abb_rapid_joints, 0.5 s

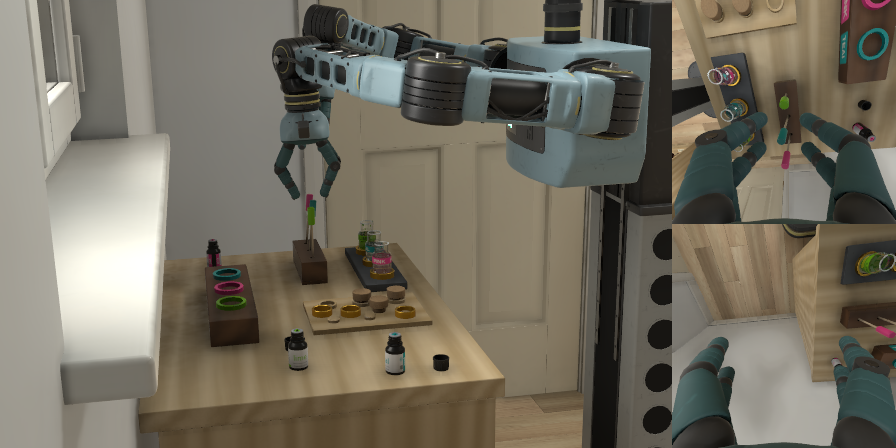R joints 99 58 -80 111 92 -99 -32, 468 -234 201, 17 -1 -99, 9 100 0, 112, tips 19 -66 131, 19 66 131, -19 66 131, -19 -66 131. L joints 97 11 -88 73 97 -98 -125, 503 12 159, -4 2 -100, 99 -13 -4, 33, tips 19 24 131, 19 -25 132, -19 -28 131, -19 28 131. Torso joints 623. Base. Camera 684 1572 522, -14 -95 -26, -99 15 -3
T_ROB_R: MoveAbsJ [98.7,58.1,-80.5,111.4,92.0,-98.8,-31.8], vmax, fine, tool0;
T_ROB_R: g_MoveTo 111.7;
T_ROB_R: Set_thumb [18.6,-65.9,131.1];
T_ROB_R: Set_index [18.6,65.7,131.2];
T_ROB_R: Set_middle [-18.6,65.7,131.2];
T_ROB_R: Set_ring [-18.6,-65.7,131.2];
T_ROB_L: MoveAbsJ [97.3,11.2,-87.5,72.6,97.1,-98.0,-125.4], vmax, fine, tool0;
T_ROB_L: g_MoveTo 32.9;
T_ROB_L: Set_thumb [18.5,24.0,131.4];
T_ROB_L: Set_index [18.6,-25.0,131.7];
T_ROB_L: Set_middle [-18.6,-27.9,131.4];
T_ROB_L: Set_ring [-18.6,27.9,131.4];
Set_torso [623.0];
Set_base [0.0,0.0,0.0];

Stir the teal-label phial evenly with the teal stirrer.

T_ROB_R: MoveAbsJ [98.7,58.0,-80.5,111.4,92.0,-98.8,-31.8], vmax, fine, tool0;
T_ROB_L: MoveAbsJ [98.0,8.3,-87.8,79.4,91.9,-93.0,-116.3], vmax, fine, tool0;
T_ROB_L: g_MoveTo 32.0;
T_ROB_L: Set_index [18.6,-23.8,131.5];
T_ROB_L: Set_middle [-18.6,-24.1,131.4];
T_ROB_L: Set_ring [-18.6,24.1,131.4];
Set_base [0.0,-0.1,0.0];
